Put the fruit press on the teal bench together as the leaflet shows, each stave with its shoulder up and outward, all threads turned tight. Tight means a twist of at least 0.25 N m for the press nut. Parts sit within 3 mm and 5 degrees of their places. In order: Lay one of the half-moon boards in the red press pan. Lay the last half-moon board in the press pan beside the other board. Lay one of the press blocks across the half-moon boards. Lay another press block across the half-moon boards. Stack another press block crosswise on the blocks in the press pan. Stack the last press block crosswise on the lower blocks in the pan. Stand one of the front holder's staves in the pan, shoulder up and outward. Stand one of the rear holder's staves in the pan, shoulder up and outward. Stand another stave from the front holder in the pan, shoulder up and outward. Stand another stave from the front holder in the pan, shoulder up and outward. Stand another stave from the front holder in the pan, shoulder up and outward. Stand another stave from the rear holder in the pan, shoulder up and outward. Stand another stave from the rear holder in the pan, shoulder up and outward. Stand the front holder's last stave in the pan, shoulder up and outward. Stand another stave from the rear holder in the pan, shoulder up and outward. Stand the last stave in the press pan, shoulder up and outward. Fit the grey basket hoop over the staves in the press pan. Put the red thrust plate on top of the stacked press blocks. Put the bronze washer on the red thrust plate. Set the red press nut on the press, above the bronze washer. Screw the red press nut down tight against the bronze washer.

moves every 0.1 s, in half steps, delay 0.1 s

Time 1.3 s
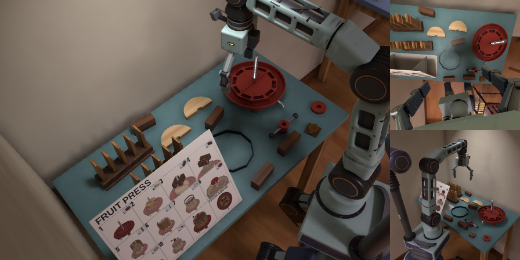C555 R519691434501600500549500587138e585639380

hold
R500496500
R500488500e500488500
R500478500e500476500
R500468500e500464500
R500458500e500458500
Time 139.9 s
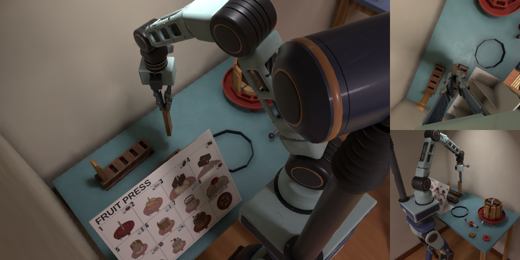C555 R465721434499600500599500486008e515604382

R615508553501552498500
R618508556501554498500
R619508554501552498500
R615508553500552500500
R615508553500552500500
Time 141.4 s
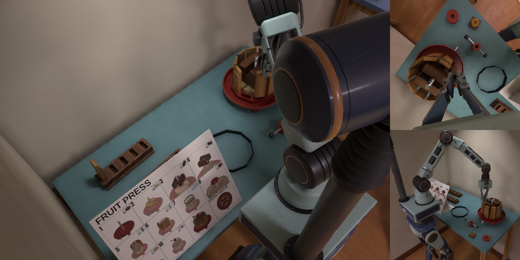C555 R547732476500600499513499401008e531609407

hold
hold
R500498500
hold
R500504500
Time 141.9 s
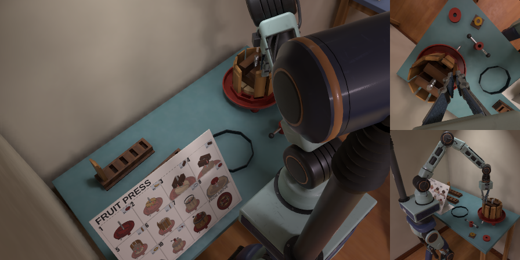C555 R546733478500600500514500401008e531611409

R501508498
R503516499
R502520501
R501522498
R501520498
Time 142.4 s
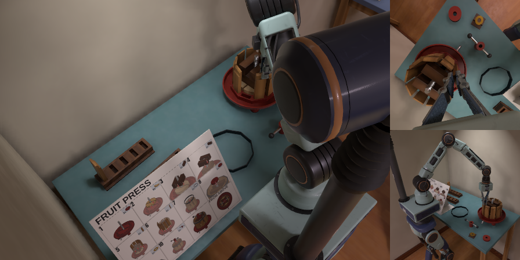C555 R546737477500600500514500401008e530612410

R501514498
R501510498
hold
hold
R500500500
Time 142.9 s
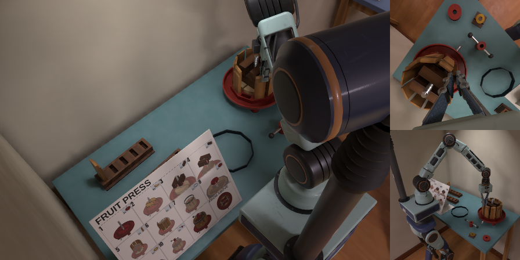C555 R546740477500600500514500401008e530614412

hold
R500500500500500500510
R500500500500500500505
hold
hold
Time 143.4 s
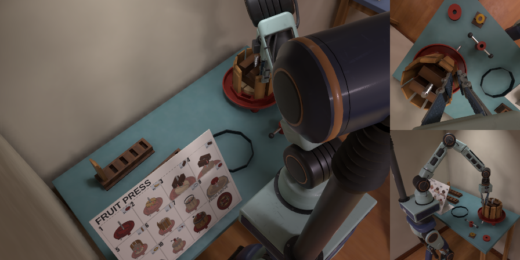C555 R546740477500600500514500401014e530614412

R500496500
R498474499500498500500
R491448495500492500500
R468436482500468500500
R443444469500440500500
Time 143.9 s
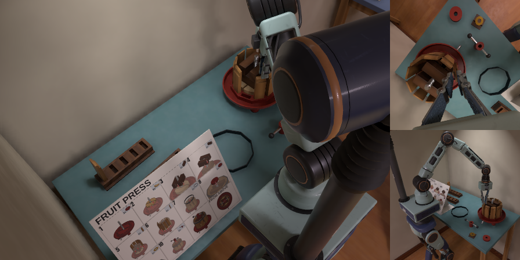C555 R545732476500600500519500402013e531611409

R425470459500420500500
R415494453498412499500
R411506452499408497500
R409508451498406499500
R413508452498408499500
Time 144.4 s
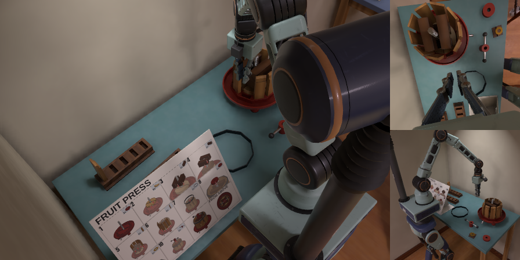C555 R524728465501600501583500444013e531603397

R413508452498408499500
R411508452499408502500
R412510450499406502500
R414508451500406500500
R409508451500406500500
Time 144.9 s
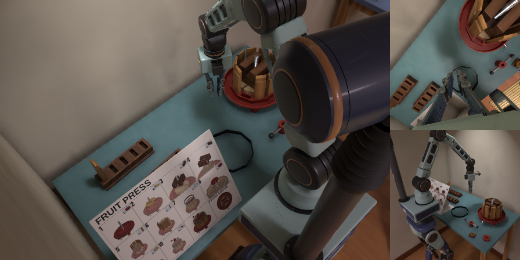C555 R500730452500600501596499528013e529602393

R409508451498406499500
R415510453498410499500
R414510450499410502500
R414508450499408502500
R414508451499408502500
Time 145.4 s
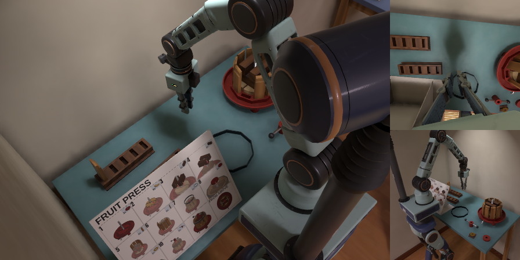C555 R476732438501600501540499592013e523604392

R413508452499408502500
R415508451500408500500
R412508450500406500500
R412508450499408502500
R414508451499408502500
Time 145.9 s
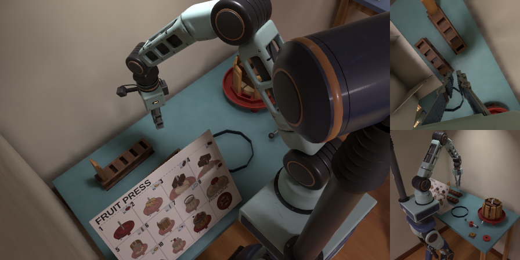C555 R455734427501600501462500593013e515609395

R415508453500408500500
R413510452499408502500
R413510452499408502500
R415508451499408502500
R414508450501408503500
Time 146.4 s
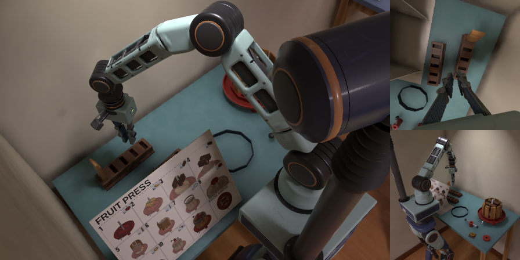C555 R429737412501600500402501521013e504620399

R413510452501410503500
R415508453499410502500
R419508454499412502500
R437508463501432503500
R458506475501454503500
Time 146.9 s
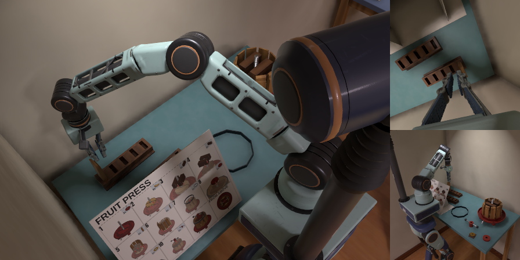C555 R406739400501600500418501442013e489637398

R479500488499476502500
R492500497499492502500
hold
hold
hold
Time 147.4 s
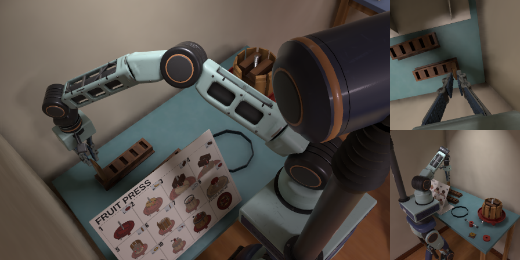C555 R402739397500600500428500430013e485642397

hold
R502514501500500500509
R502528501
R500536500
R500530500
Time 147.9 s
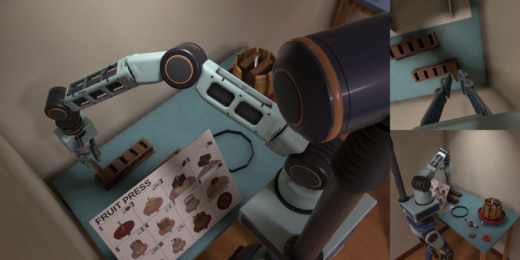C555 R403743397500600500428500430022e485643397

R502518501
hold
hold
hold
hold
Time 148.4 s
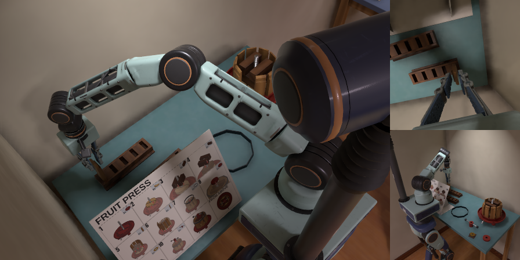C555 R403746398500600500428500430022e484645397

R498500499500502500478
hold
R500500500500500500500
hold
hold
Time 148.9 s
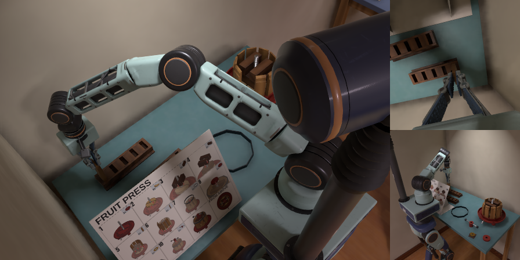C555 R403746398500600500428500431008e484645397

hold
R500496500
R500474500
R502446501
R507420505500504500500
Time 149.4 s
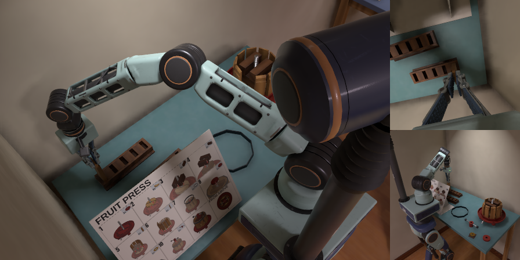C555 R402742398500600500428500431008e485644397

R517408512500512500500
R545418529500530500500
R575440546499548497500
R598470560499560497500
R606492565499568497500
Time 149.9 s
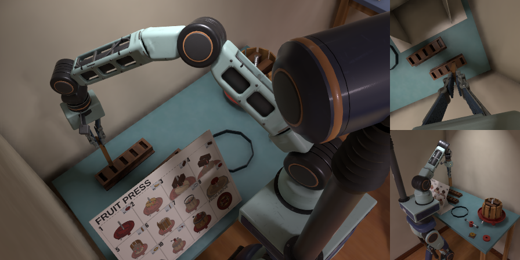C555 R414723405499600500412499452008e496628398

R611504569499572497500
R613504570499572497500
R611504569501572498500
R608502568501570498500
R610502568499570497500
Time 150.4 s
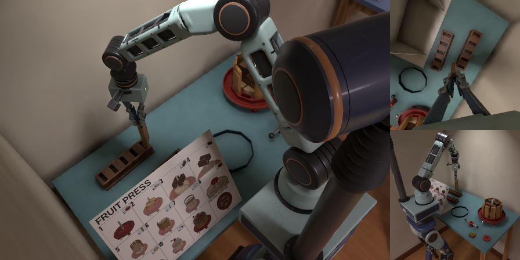C555 R442724421499600500401499511008e516612400

R613504571498572499500
R611504569500570500500
R610504568501570498500
R611504569501572498500
R613504570499572497500
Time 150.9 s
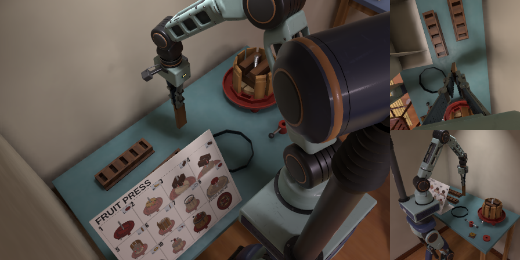C555 R474725441499600500434499575008e531604399

R611504569501570498500
R611504569501570498500
R611504569500572500500
R611504569500572500500
R613504570501572498500
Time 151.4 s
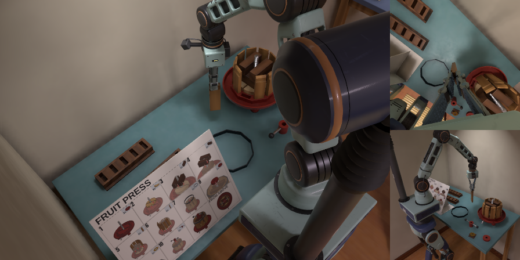C555 R505726460499600500495500600008e540602400

R608506568501568498500
R594514563501556498500
R577522557500544500500
R548528544500524500500
R525530530503508499500
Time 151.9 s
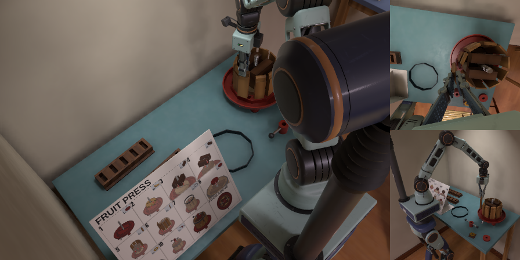C555 R530730476499600499546501589008e546606408

R507518515
hold
hold
R500500500
hold
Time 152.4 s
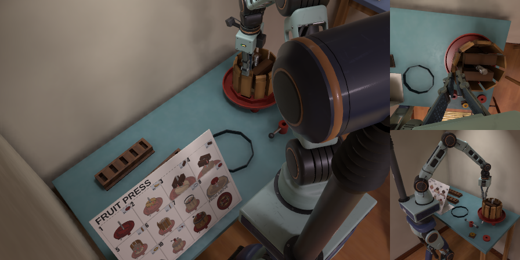C555 R531733479500600501547499588008e546609412

R502504501
R504508501
R502516501
R501520498
R499522497
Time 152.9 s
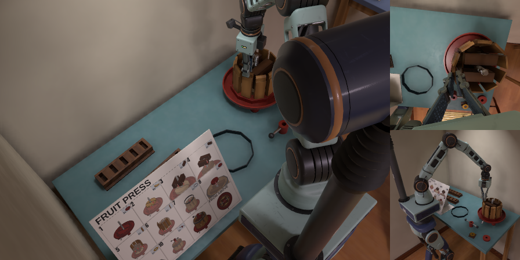C555 R532736480500600501547499588008e546610413

R499520497
R501516498
R501510498
R500504500500500500500
R500504500
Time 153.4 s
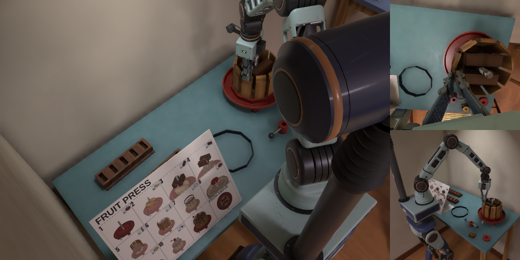C555 R532739479500600501547499588008e546612415

hold
hold
R500504500500500500510
R500504500500500500505
hold
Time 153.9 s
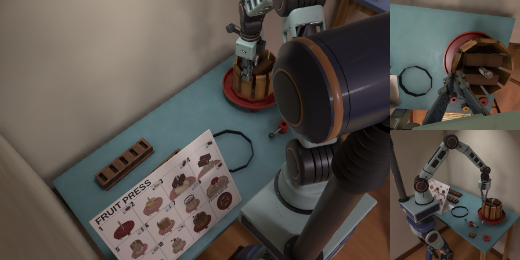C555 R532740479500600501547499588011e545612415

hold
R501484498
R499460497
R498458476500506500500
R498484440500516500500
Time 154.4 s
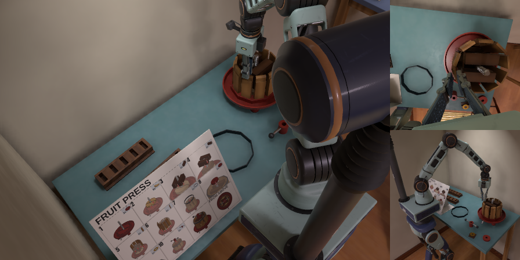C555 R532735479500600501547499588013e546610413

R498524416500522500500
R498566410498524499500
R498592415497524501500
R498600416497522501500
R498598416498522499500
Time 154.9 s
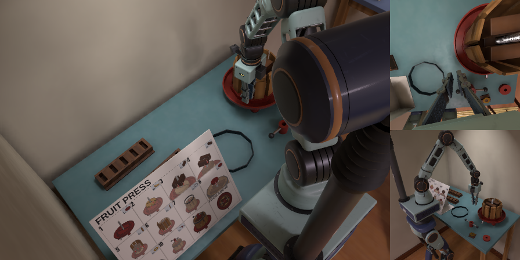C555 R531748457500600501564500576013e543606407

R498596416500522500500
R499580430500518500500
R500558447500514500500
R499536468500508500500
hold
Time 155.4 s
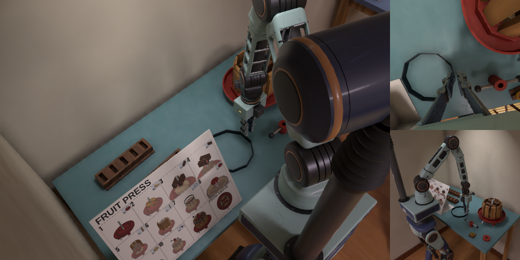C555 R530769439500600501576499565013e536615415

hold
hold
R500500500
R497508501498500499507
R495520502
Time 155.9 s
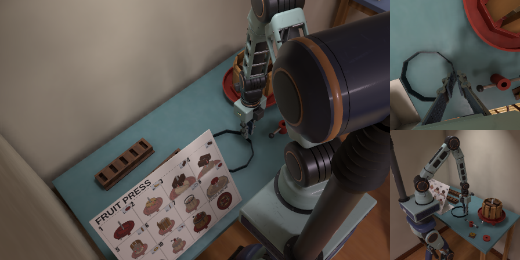C555 R530771438500600500576500564013e535616416

R494528504
R495528502
R498522499
hold
hold
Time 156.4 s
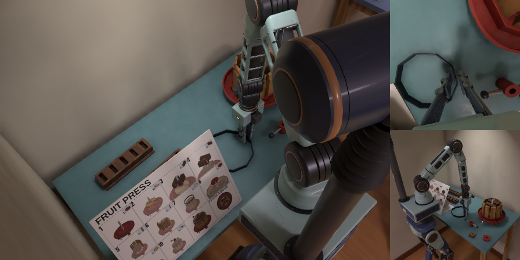C555 R529777438501600499577500564020e533621421

hold
R500500500
R500500500501500503480
hold
R500500500500500500500
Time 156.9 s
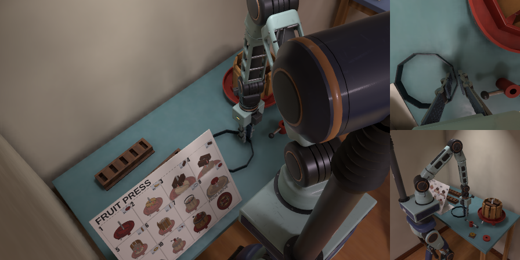C555 R529777438500600500576500564020e534621421

hold
hold
hold
R502496501
R501476503
